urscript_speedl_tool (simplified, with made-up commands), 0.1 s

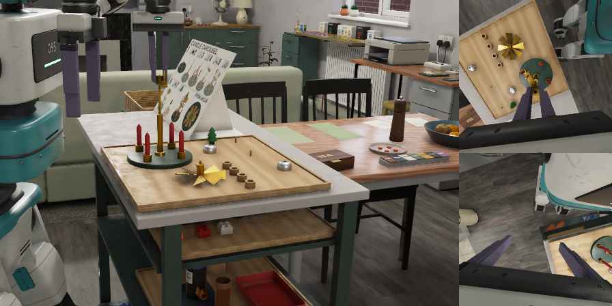R -268 234 1069, 0 100 0, 4 0 100, 128. L -177 255 1505, 1 100 0, -100 1 -10, 18. Camera 1357, 1 29 96, 100 -3 0

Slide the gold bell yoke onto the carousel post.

right: speedl(in_tool([0.000, 0.000, 0.000, 0.00, 0.00, 0.00]), a=5)
right: rq_move(0)
left: speedl(in_tool([0.000, 0.009, 0.108, 0.00, 0.00, 0.00]), a=5)
left: rq_move(229)
